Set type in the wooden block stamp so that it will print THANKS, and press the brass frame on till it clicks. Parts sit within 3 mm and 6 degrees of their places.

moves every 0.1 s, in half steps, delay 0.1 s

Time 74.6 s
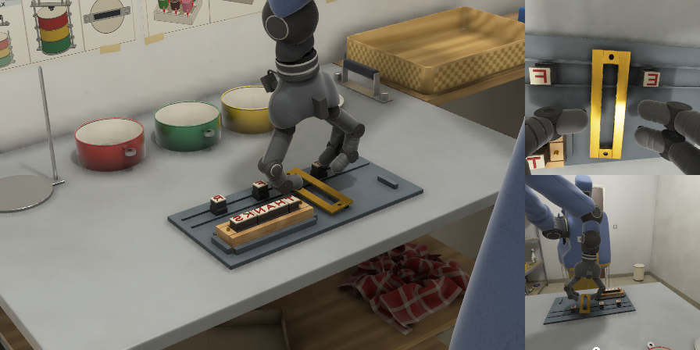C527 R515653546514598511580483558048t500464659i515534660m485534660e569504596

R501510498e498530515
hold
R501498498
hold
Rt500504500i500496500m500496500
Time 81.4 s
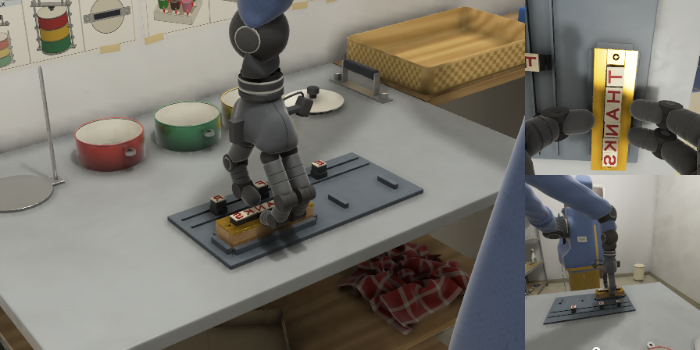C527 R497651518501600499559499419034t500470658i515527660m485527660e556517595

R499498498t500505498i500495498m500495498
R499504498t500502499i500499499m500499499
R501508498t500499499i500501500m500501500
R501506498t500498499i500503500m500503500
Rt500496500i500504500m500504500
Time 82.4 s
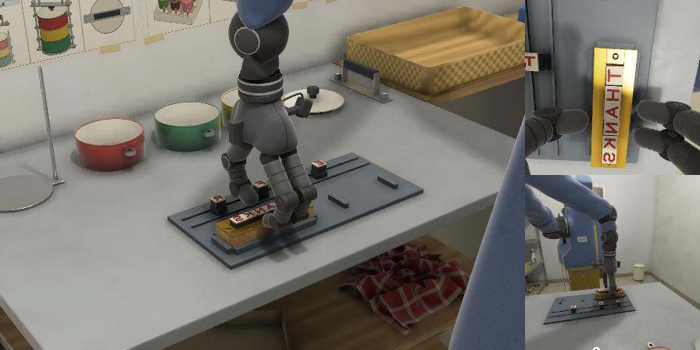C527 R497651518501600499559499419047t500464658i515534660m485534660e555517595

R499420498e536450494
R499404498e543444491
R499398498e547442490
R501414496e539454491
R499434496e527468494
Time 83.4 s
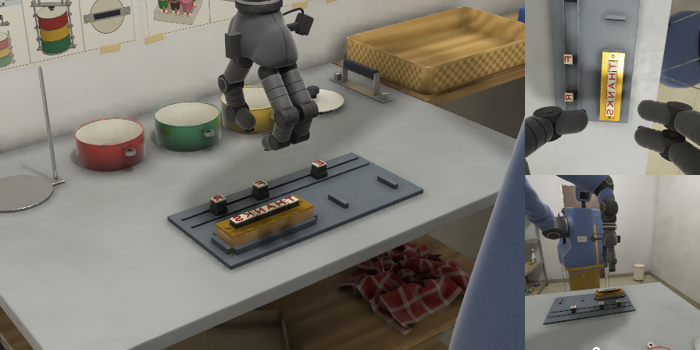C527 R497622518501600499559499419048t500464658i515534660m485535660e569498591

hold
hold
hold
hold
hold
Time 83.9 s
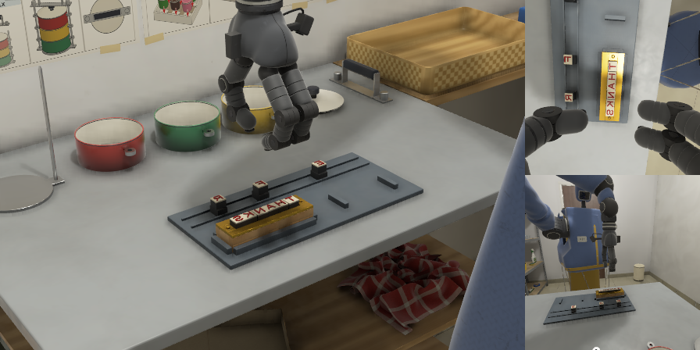C527 R497622518501600499559499419048t500464658i515534660m485535660e569498591

hold
hold
hold
hold
hold
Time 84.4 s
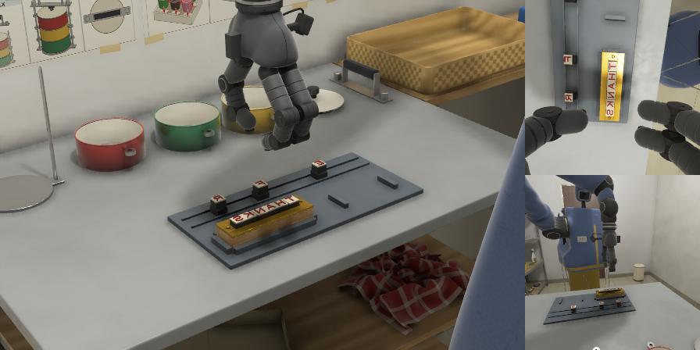C527 R497622518501600499559499419048t500464658i515534660m485535660e569498591

done
